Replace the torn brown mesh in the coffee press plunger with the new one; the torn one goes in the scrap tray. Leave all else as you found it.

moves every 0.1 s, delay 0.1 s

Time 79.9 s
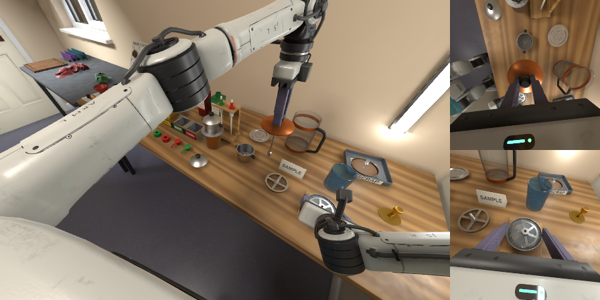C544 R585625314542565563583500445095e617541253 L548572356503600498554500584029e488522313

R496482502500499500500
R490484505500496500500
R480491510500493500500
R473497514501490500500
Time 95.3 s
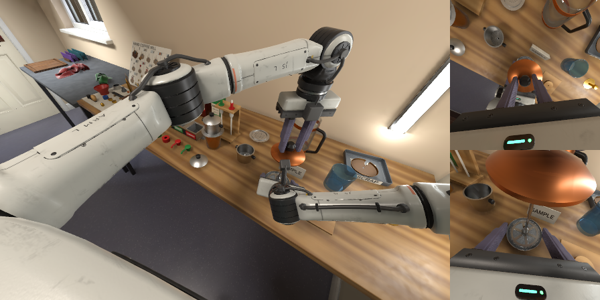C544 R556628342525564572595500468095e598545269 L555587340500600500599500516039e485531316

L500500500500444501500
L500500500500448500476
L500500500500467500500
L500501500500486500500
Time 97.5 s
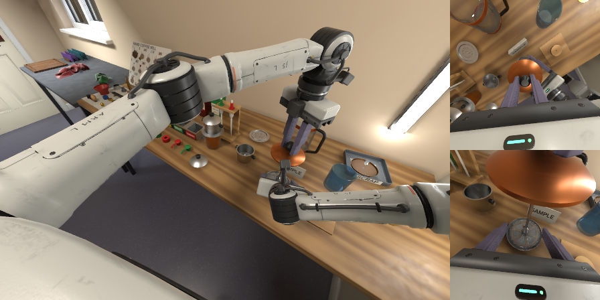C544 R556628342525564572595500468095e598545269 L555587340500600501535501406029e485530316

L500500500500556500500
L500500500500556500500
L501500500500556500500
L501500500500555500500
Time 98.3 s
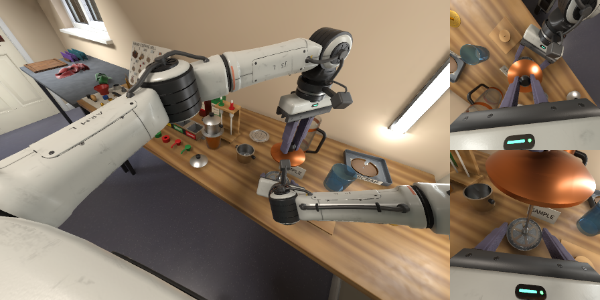C544 R556628342525564572595500468095e598545269 L555587340501600500403501475029e484530316

L500500500500552500510
L500500500500532500500
L500500500500511500500
L500500500500502500500
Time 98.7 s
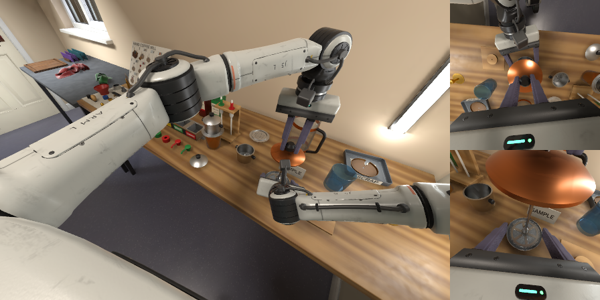C544 R556628342525564572595500468095e598545269 L555587340501600500409501542029e484529316

hold
hold
L500501501500496500500
L500501501500477500500
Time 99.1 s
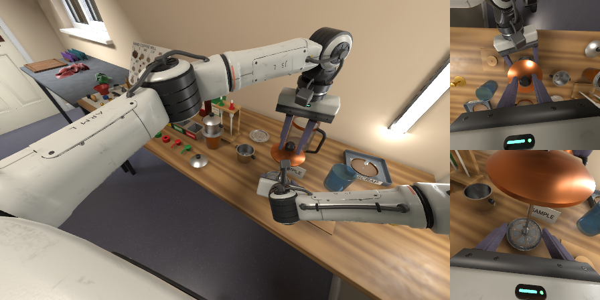C544 R556628342525564572595500468095e598545269 L555587340501600500410500544039e484529316

L500500501500456500500e501504500
L500500500500446500500
L501501500500445500500
L500500500500445500500
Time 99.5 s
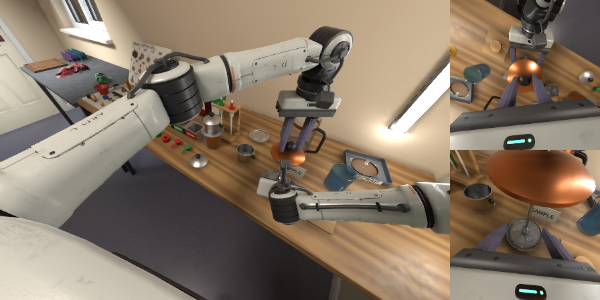C544 R556628342525564572595500468095e598545269 L555586340500600500400500491039e484530316

L500500500500444500500
L500500501500444500500
L500501501500445500500
L500501500500445500500
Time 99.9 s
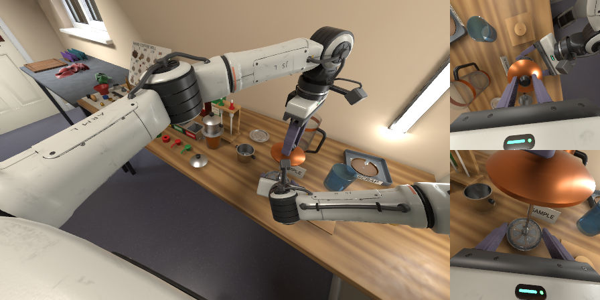C544 R556628342525564572595500468095e598545269 L555586340500600501439500420039e485530316

L500500500500445500500
L500500500500445500500
L500500501500444500500
L500500500500444500500
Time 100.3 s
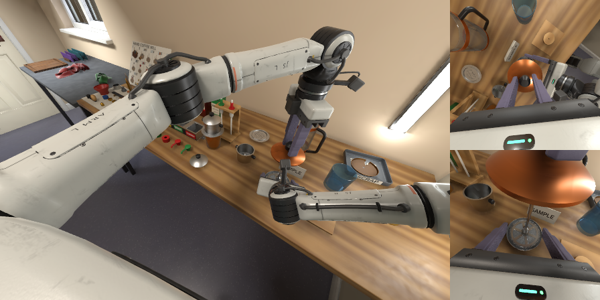C544 R556628342525564572595500468095e598545269 L555586340500600500517500401039e485530316

L501500500500445500500
L501501500500445500500
L500501500500445500500
L500500500500445500500
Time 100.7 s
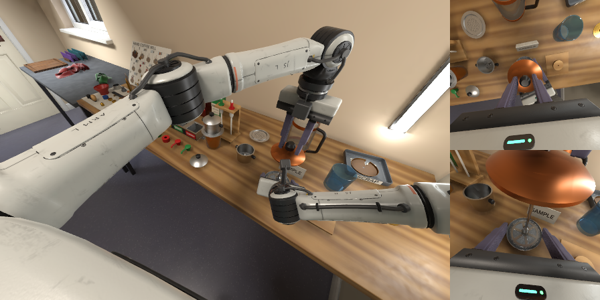C544 R556628342525564572595500468095e598545269 L555586340499600500584500446039e485530316

L500500500500444500500
L500500500500444500500
L500501501500445500500
L500501501500445500500e501504500
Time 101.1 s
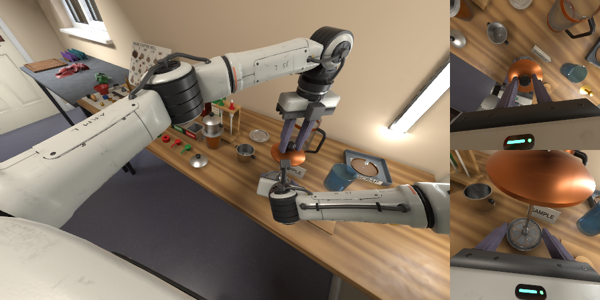C544 R556628342525564572595500468095e598545269 L555586340500600500596500526039e485530316

L500500501500448501476
L500500500500466501500
L501499500500486500500
hold
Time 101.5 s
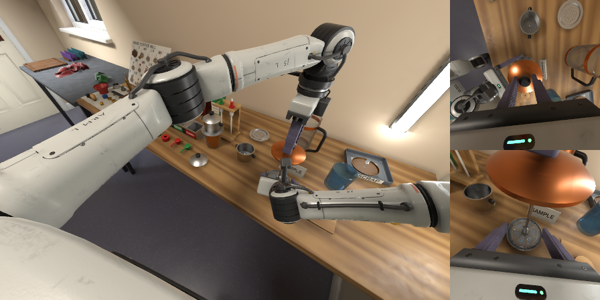C544 R556627342525564572595500468095e598544269 L555585340500600500557501582029e485530316

hold
L500501500500500500500
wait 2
L500501500500523500500
L500501500500546500500
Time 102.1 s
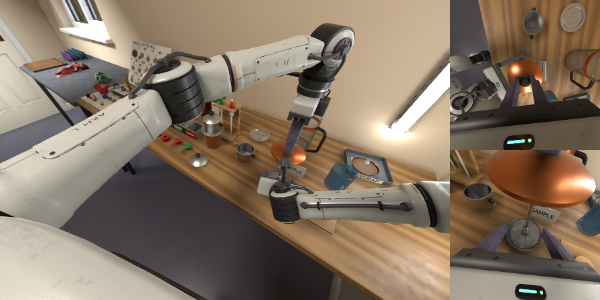C544 R556627342525564572595500468095e598544269 L555585340500600500558500582029e485530316

L500501500500555500500
L500501500500556500500
L500501500500556500500
L500501500500556500500
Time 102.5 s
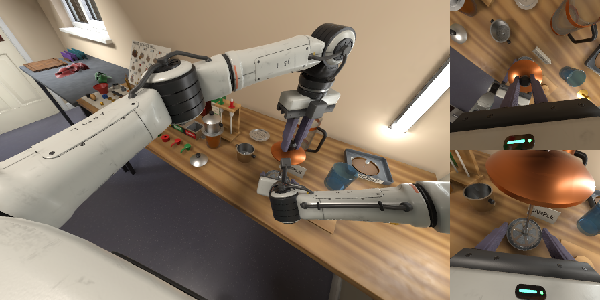C544 R556627342525564572595500468095e598544269 L555585340500600500599500514029e485530316

L500501500500556500500
L500501500500555500500
L500501500500555500500
L500501500499556500500
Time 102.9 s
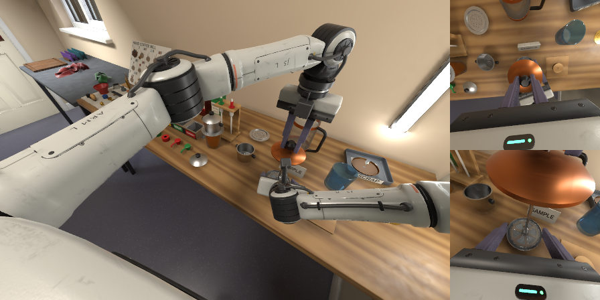C544 R556627342525564572595500468095e598544269 L555585340500600501577501436029e485529316

L500501500499556500500
L500501500500555500500
L500501500500555500500
L500501500499556500500
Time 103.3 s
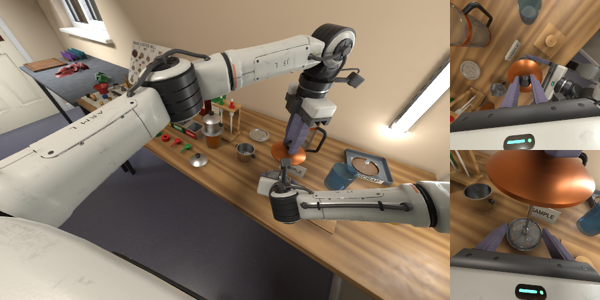C544 R556627342525564572595500468095e598544269 L555585340500600501504501400029e485529316

L500501500499556500500
L500501500500556500500
L500501500500555500500
L500501500500555500500
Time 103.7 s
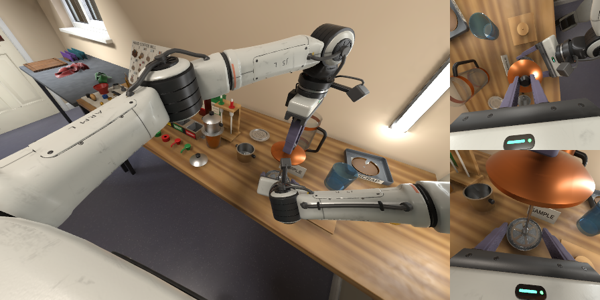C544 R556627342525564572595500468095e598544269 L555585340500600501428501430029e484529316

L500501501500556500500
L500501501500556500500
L500501500500556500500
L500501500500552500510
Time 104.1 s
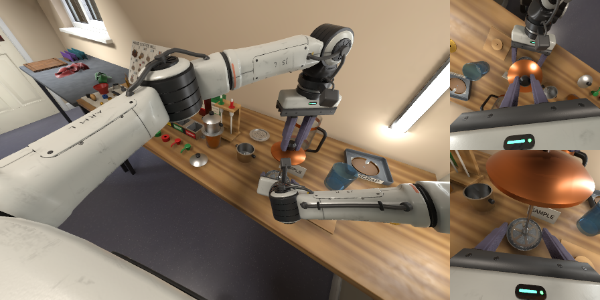C544 R556627342525564572595500468095e598544269 L555585340501600500400501506029e484529316

L500501500500532500500
L500501500500511500500
hold
hold
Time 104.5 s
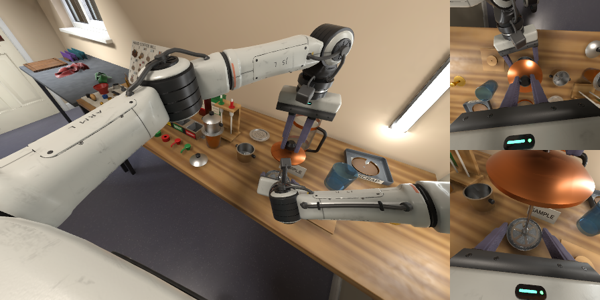C544 R556627342525564572595500468095e598544269 L555585340500600500410500544038e484529316

L501500501500500500500
L501500501500496500500
L500500501500477500500
L500500500500456500500
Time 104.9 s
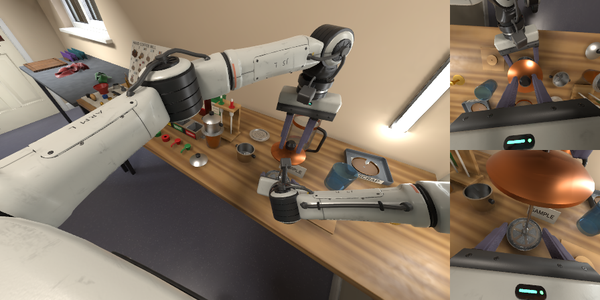C544 R556627342525564572595500468095e598544269 L555586340500600500407500538039e485529316

L500500500500447500500
L500500500500445500500
L500500501500444500500
L500500501500444500500
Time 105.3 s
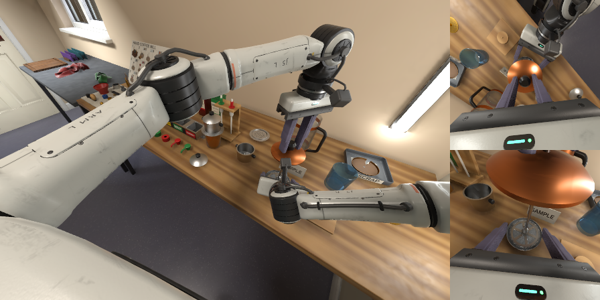C544 R556627342525564572595500468095e598544269 L555586340500600500408500461039e484529316

L501500500500445500500
L500500500500445500500
L500500500500445500500e500504500
L500500500500445500500
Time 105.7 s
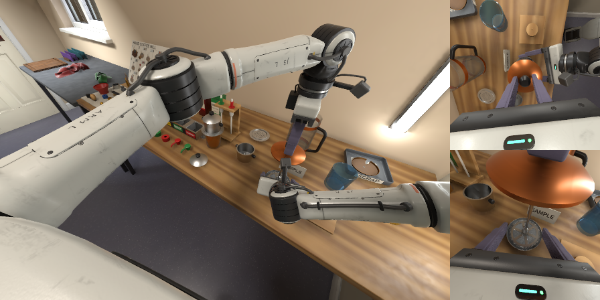C544 R556627342525564572595500468095e598544269 L555585340500600500466500406039e485528316

L500501500500445500500
L500501501500444500500
L500501501500444500500
L500500500500445500500
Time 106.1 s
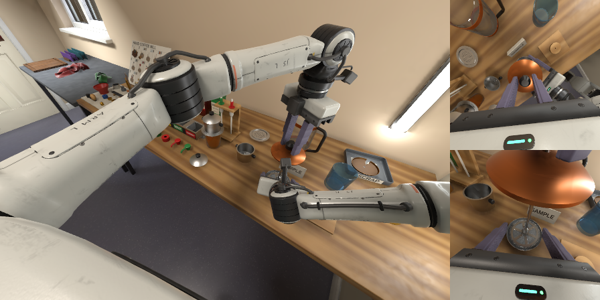C544 R556627342525564572595500468095e598544269 L555586340500600500547500412039e485529316

L500500500500445500500
L500500500500445500500
L500500500500445500500
L500500500500445500500
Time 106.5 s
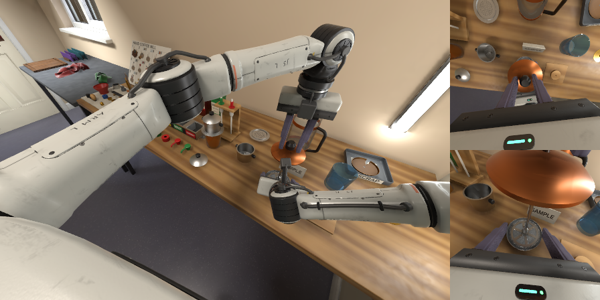C544 R556627342525564572595500468095e598544269 L555585340500600500597500475039e485530316

L500501500500444500500
L501501500500444500500
L500500501500445500500
L500500501500448500476
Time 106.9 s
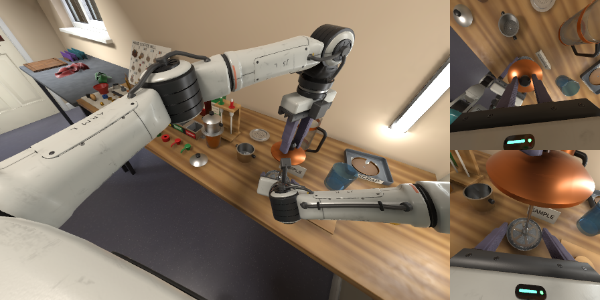C544 R556627342525564572595500468095e598544269 L555586340500600500584500555039e485530316

L500500500500466500500
L500501500500486500500
hold
hold
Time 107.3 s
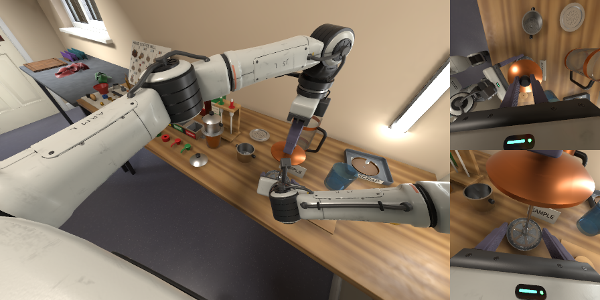C544 R556627342525564572595500468095e598544269 L555585340500600500555500584029e485530316

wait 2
L500501500500523501500
L500501500500546501500
L500501500499555500500
L500501500499555500500
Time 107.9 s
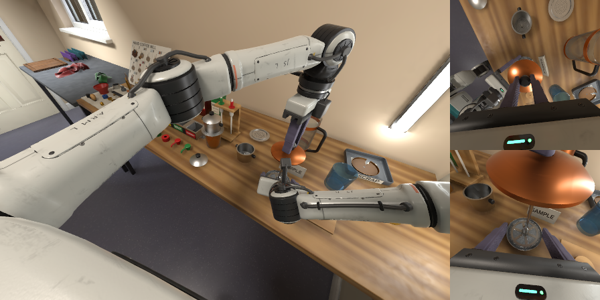C544 R556627342525564572595500468095e598544269 L555585340500600501579500561029e485529316

L500501500500555500500
L500501500500556500500
L500501500500556500500
L500501500500556500500
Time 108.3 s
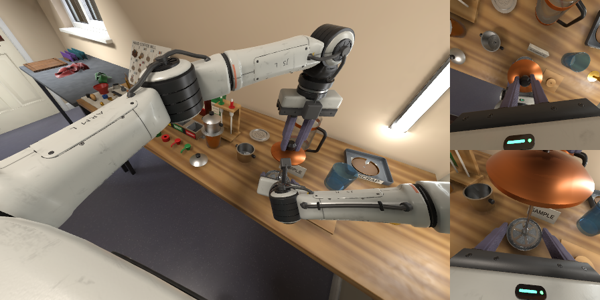C544 R556627342525564572595500468095e598544269 L555585340500600500598500483029e485529316

L500501501500556500500
L500501501500556500500
L500501500500555500500
L500501500500555500500
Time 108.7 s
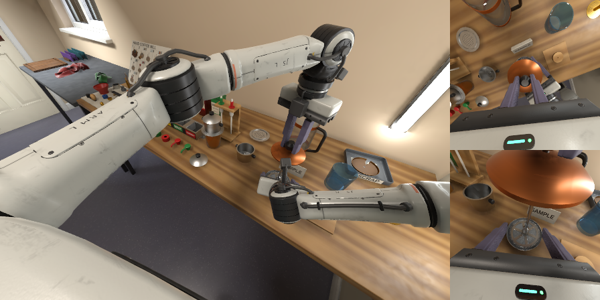C544 R556627342525564572595500468095e598544269 L555586340500600500553500415029e485529316

L500501500500556500500
L501501500500556500500
L501501500500555500500
L500501500500555500500
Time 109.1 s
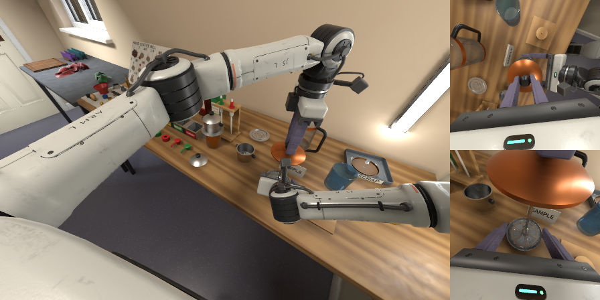C544 R556627342525564572595500468095e598544269 L555586340500600500473500404029e485529316

L500501500500556500500
L500501500500556500500
L501501500500556500500
L501501500500556500500
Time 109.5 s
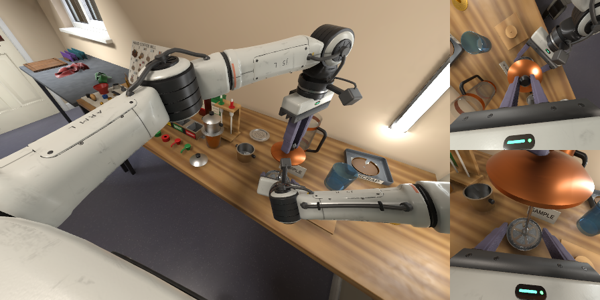C544 R556627342525564572595500468095e598544269 L555586340500600500411500455029e484529316

L500501500500556500500
L500501500500552500510
L500501500500532500500
L500501500500511500500
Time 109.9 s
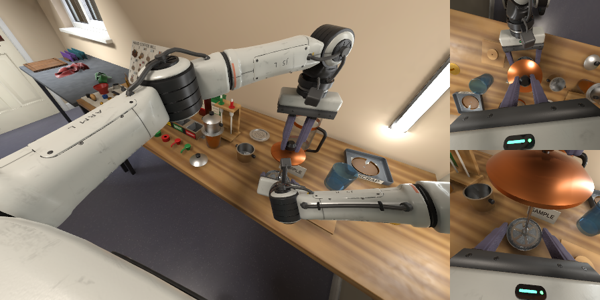C544 R556627342525564572595500468095e598544269 L555586340500600500406500535029e484529316

hold
hold
hold
L501500501500496500500
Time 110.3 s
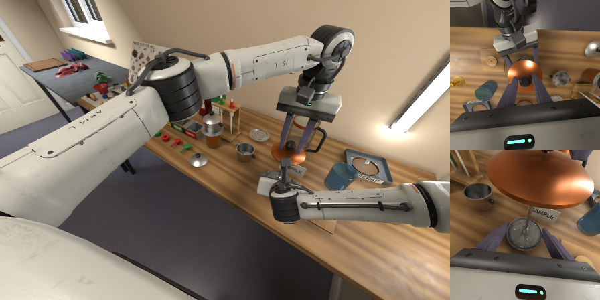C544 R556627342525564572595500468095e598544269 L555586340500600500410500544039e484529316

L501500501500478500500
L500500501500458500500
L500500500500449500500
L500500500500447500500
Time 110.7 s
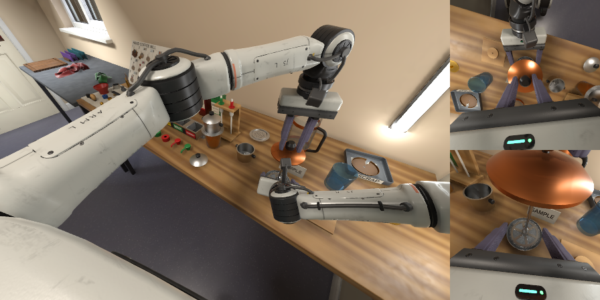C544 R556627342525564572595500468095e598544269 L555586340500600500401500513039e485529316

L500500500500446500500
L500500501500446500500e501504500
L500500501500447500500
L500501500500447500500
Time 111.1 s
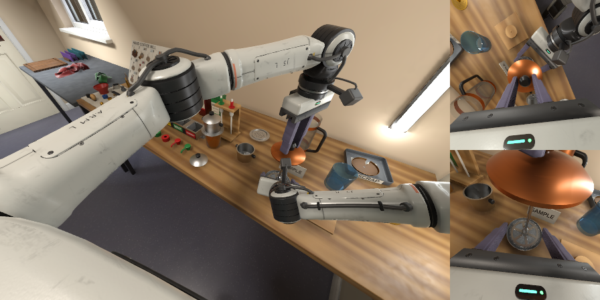C544 R556627342525564572595500468095e598544269 L555586340500600500422500438039e485529316

L500501500500447500500
L500500500500447500500
L500500500500446500500
L500500500500446500500
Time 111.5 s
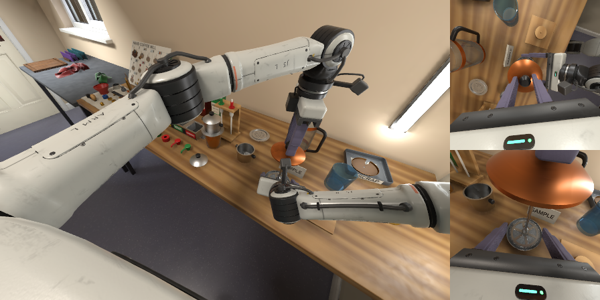C544 R556627342525564572595500468095e598545269 L555586340500600500490500401039e485530316

L500501500500447500500
L500501501500447500500
L501500501501447500500
L500500500501450500476
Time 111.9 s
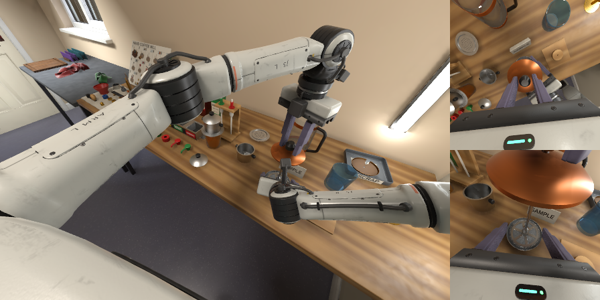C544 R556627342525564572595500468095e598545269 L555586340500600500564500423039e485530316

L500500500500467500500
L500501501500486500500
hold
L500500500500499500500
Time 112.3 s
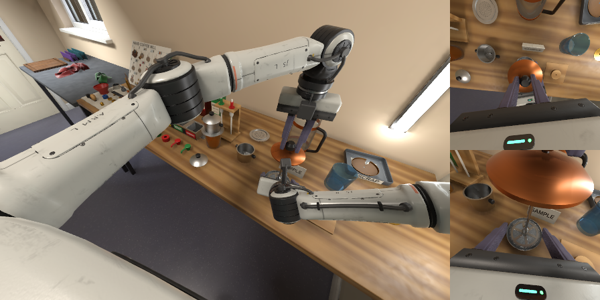C544 R556627342525565572595500468095e598545269 L555586340500600500593500464029e485530316

hold
hold
hold
hold
L500500500500523500500
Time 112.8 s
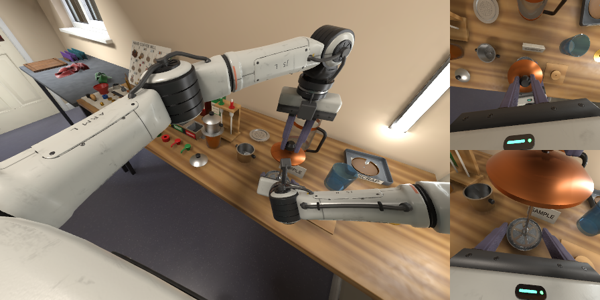C544 R556627342525565572595500468095e598545269 L555586340500600500594500465029e485530316

L500501500500545500500
L500501500500553500500
L500501500500554500500
L500501500500554500500
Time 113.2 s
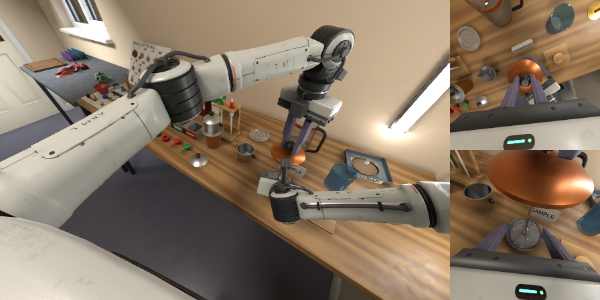C544 R556627342525564572595500468095e598545269 L555586340500600501555500416029e485530316

L500501500500554500500
L500501500500554500500
L500501500500554500500
L500501500500554500500
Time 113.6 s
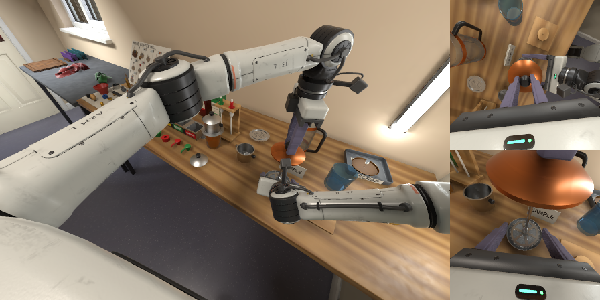C544 R556627342525564572595500468095e598545269 L555586340500600500477501403029e484529316

L500501501500553501500
L500501501500553501500
L500501500500554500500
L500500500500554500500
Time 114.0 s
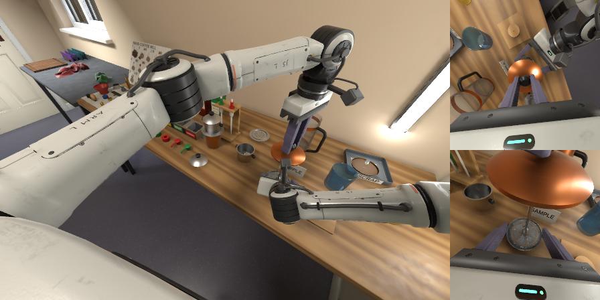C544 R556627342525564572595500468095e598545269 L555586340500600500414500449029e485529316

L500500500500554500500
L500501500500554500500
L500501501500551500500
L500500500500533500500
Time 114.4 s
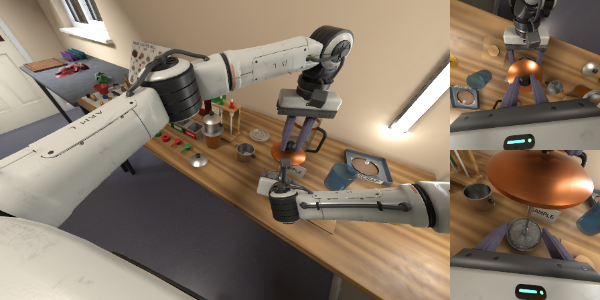C544 R556627342525565572594500467095e598545269 L555586340501600500403501525030e484529316

L500500500
hold
L500500500500501500500
R500500500500500500500
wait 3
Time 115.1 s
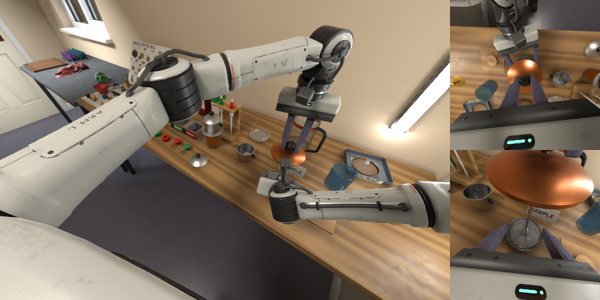C544 R556627342525565572594500467095e598545269 L555586340501600500410501543029e484529316

R500500500500500500515 L500500501500500500527
hold
hold
hold
hold
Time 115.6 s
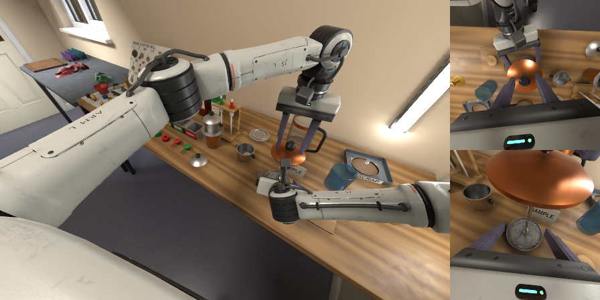C544 R556627342525565572594500467110e598545269 L555586340501600500410501543056e484529316

R498495494500499500500 L500493499
R495488486 L500483499
R493479477500499500500 L499474499
R491473470499500500509 L497472497500500501509
